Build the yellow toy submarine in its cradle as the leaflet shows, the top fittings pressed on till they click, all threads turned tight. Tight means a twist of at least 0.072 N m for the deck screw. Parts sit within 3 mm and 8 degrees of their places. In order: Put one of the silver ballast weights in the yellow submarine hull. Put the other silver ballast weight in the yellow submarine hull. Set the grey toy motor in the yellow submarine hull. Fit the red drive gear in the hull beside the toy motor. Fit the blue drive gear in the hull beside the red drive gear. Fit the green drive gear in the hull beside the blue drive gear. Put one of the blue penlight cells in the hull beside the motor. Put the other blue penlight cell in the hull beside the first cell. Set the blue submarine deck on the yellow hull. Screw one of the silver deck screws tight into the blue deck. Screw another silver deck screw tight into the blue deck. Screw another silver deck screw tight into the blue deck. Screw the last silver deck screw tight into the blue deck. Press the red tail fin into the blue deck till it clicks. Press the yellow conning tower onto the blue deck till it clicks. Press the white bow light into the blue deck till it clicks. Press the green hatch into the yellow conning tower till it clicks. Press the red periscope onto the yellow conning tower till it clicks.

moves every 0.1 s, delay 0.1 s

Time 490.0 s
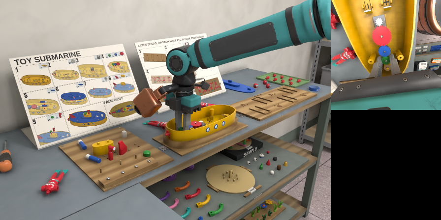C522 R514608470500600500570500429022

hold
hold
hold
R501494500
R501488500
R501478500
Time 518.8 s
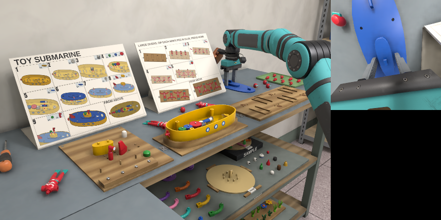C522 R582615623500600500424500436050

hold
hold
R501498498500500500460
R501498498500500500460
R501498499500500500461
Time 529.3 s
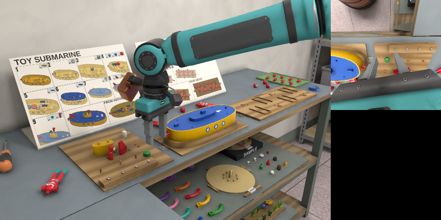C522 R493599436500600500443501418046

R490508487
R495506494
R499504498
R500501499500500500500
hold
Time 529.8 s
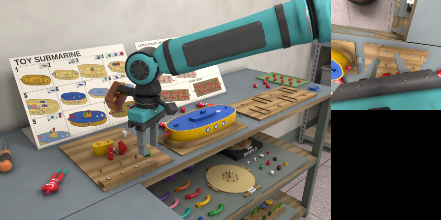C522 R489603431500600500451500413046

R501499500
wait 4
R501498501
hold
hold
hold
R502505500500500500473
R502510500
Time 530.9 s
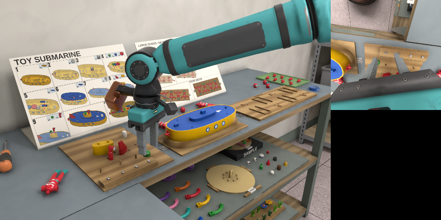C522 R489603431500600500451500413046

R501515500
R501515500
R501514500
R501512500
R501510500
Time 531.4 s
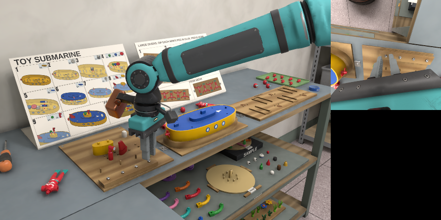C522 R489609431500600500451500413019

R501507500
hold
hold
hold
R501498500500500500481
hold
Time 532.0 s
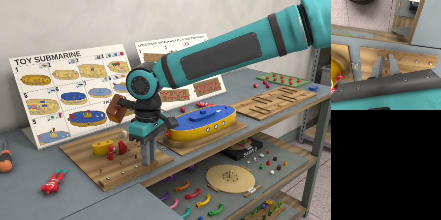C522 R489612431500600500451500413019

hold
hold
hold
R501496500
R501492500
R501486500
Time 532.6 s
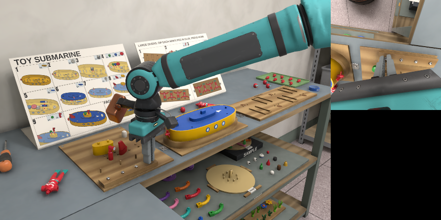C522 R489612431500600500451500413007

R502481501500499500500
R507477507500493500500
R512475515500484500500
R517478522500472500500
R520482527500463500500
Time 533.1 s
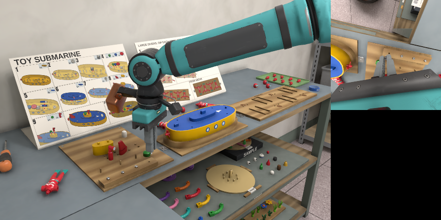C522 R491603434500600500462500407007

R521487527500457500500
R521489527500455500500
R520490525500455500500
R519491524500455500500
R518491524500456500500
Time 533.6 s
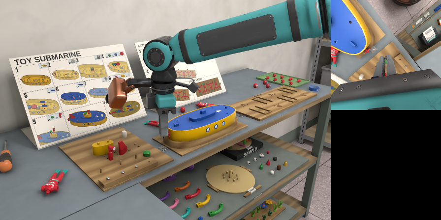C522 R500598446500600500528500404007

R518492523500455500500
R518492523500455500500
R518492523500455499500
R518492523500455499500
R518493524500455499500
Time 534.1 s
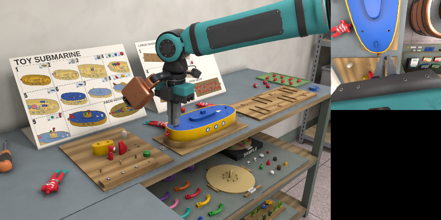C522 R507594457500600500583500444007

R519493524500455500500
R519493525500455500500
R520492526500455500500
R521492527500456499500
R524492530500458499500
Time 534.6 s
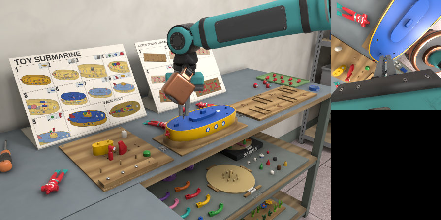C522 R515592468500600500599500511007

R526492533501463499500
R531492540501475500500
R535492546
R539495551
R539498552
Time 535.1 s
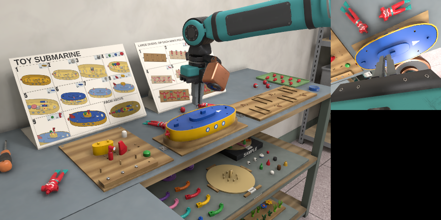C522 R528589486500600500586500551007

R537505549
R532511543
R523515530
R514516517
R506512506500500500500
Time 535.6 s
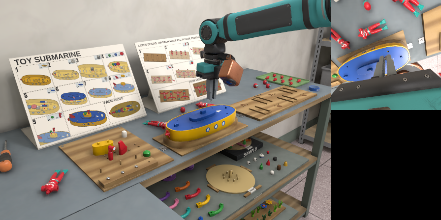C522 R542593505500600500586500551007

R503508502
R500503500
hold
hold
hold
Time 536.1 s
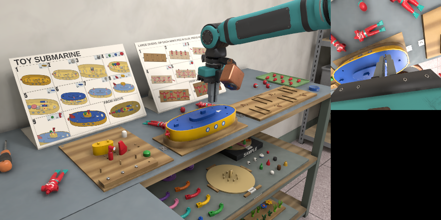C522 R543596506500600500586500551007

hold
hold
hold
R500499498
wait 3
R500501498
R501505498
R501506499
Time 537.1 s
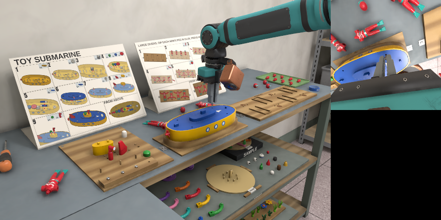C522 R542596506500600500586500551007

R501506500
R500503500
R499502499
R499500498
R500500497
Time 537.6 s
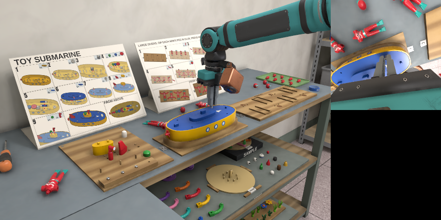C522 R542599506500600499586500551007

hold
R502500498
R502501500
R502502501
R500501501
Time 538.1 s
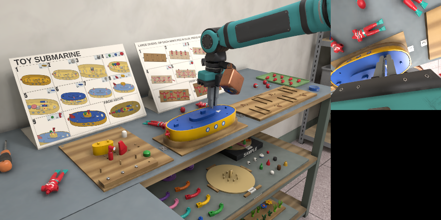C522 R543599506500600500586500551007

R498500500
R498501498
hold
R501500497
R502499498
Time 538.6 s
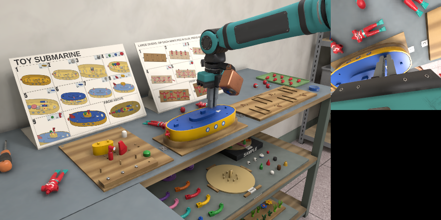C522 R542600506500600500586500551007

R502500499
R501500500
R500501499
R500500499
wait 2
R500500499500516500500
